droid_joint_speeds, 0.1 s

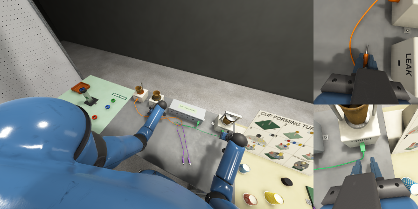R joints 9 6 102 0 -78 -10, 573 -296 70, 49 -8 -87, -1 -100 8, 29. L joints -2 20 73 -33 -90 85, 570 317 18, 6 54 -84, 99 -11 0, 17. Torso joints 745. Base. Camera 99 32 815, 57 26 -78, 41 -91 0

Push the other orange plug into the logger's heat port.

[0.00, 0.00, 0.00, 0.00, 0.00, 0.00, 0.70, 0.00, 0.00, 0.00, 0.00, 0.00, 0.00, 1.00, 0.000, 0.000, 0.000, 0.00]
